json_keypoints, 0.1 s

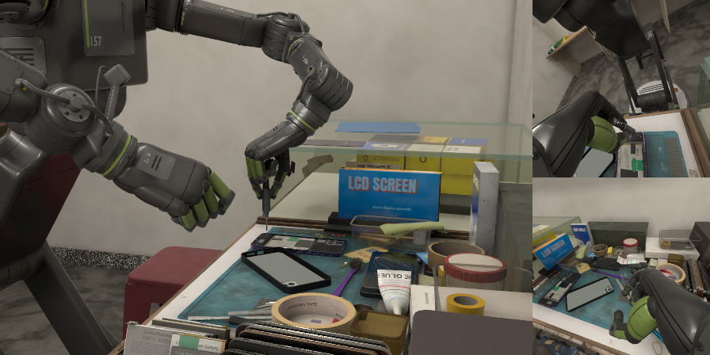R 370 -243 135, 0 65 -76, 100 0 0, 16, tips 17 25 107, 17 69 108, 6 44 74, -10 40 66, -21 39 59. L 368 60 94, -6 6 -100, 91 41 -3, 2, tips 17 -34 124, 16 -56 126, 6 -45 62, -10 -44 56, -20 -38 54. Base. Camera 690 -953 349, -29 93 -21, 95 30 -1
{"right": {"points": [369.7, -320.0, 227.1, 352.1, -242.6, 135.4, 388.0, -242.6, 135.5], "thumb": [17.2, 25.3, 106.5], "index": [17.2, 68.7, 107.6], "middle": [6.4, 43.8, 74.0], "ring": [-9.6, 40.0, 66.1], "little": [-21.1, 39.1, 59.4]}, "left": {"points": [375.0, 53.1, 213.7, 377.8, 64.4, 93.7, 358.1, 55.6, 94.4], "thumb": [17.2, -33.9, 124.0], "index": [16.2, -55.7, 125.7], "middle": [6.5, -45.3, 62.0], "ring": [-10.0, -43.7, 55.5], "little": [-20.4, -38.3, 54.3]}, "base": [0.0, 0.0, 0.000]}

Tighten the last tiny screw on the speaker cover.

{"right": {"points": [369.8, -320.3, 227.0, 352.0, -242.8, 135.3, 388.2, -242.9, 135.4], "thumb": [17.4, 24.7, 106.6], "index": [17.4, 69.2, 107.7], "middle": [6.4, 43.7, 73.3], "little": [-21.4, 39.5, 59.0]}, "left": {"points": [375.5, 54.9, 212.9, 376.8, 65.6, 92.9, 360.3, 54.2, 93.4], "thumb": [18.1, -52.1, 118.0], "index": [20.1, -36.5, 117.5], "middle": [6.5, -45.3, 61.9], "ring": [-10.2, -43.8, 55.2], "little": [-19.8, -38.3, 54.5]}}
